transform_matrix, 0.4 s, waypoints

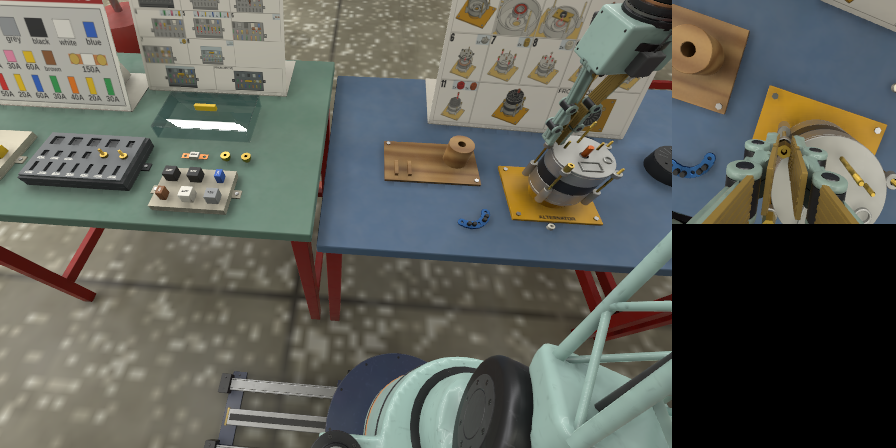R 611 -248 976, 0 0 -100, 17 -98 0, 12. Base. Camera 48 214 1443, 53 3 -85, 7 -100 0
matrix: 0.985 0.174 -0.004 0.611 0.174 -0.985 -0.001 -0.248 -0.004 0.000 -1.000 0.976; gripper: 0.012
base: 0.000 0.000 0.000

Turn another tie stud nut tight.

matrix: 0.985 -0.170 -0.002 0.612 -0.170 -0.985 -0.001 -0.248 -0.002 0.001 -1.000 0.977; gripper: 0.027
